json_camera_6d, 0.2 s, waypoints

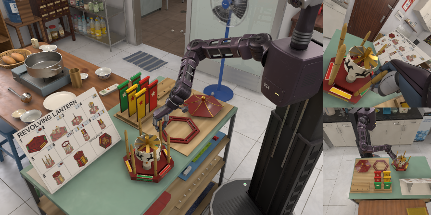R -5 95 1331, -2 85 53, -98 10 -20, 6, tips 13 29 105, 21 53 106, 5 43 105, -9 35 51, -18 32 47. Base. Camera 1049, 0 -78 -62
{"arm": {"position": [-0.005, 0.095, 1.331], "rotation": [0.221, 0.518, -0.826, -0.975, 0.096, -0.200], "gripper": 0.006, "thumb": [0.013, 0.029, 0.105], "index": [0.021, 0.053, 0.106], "middle": [0.005, 0.043, 0.105], "ring": [-0.009, 0.035, 0.051], "little": [-0.018, 0.032, 0.047]}, "base": [0.000, 0.000, 0.000]}

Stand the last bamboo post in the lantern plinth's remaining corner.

{"arm": {"position": [-0.005, 0.089, 1.326], "rotation": [0.221, 0.518, -0.827, -0.975, 0.096, -0.200], "gripper": 0.026, "thumb": [0.013, 0.018, 0.105], "index": [0.020, 0.063, 0.105], "middle": [0.005, 0.059, 0.105], "ring": [-0.009, 0.035, 0.052], "little": [-0.018, 0.032, 0.048]}, "base": [0.000, 0.000, 0.000]}
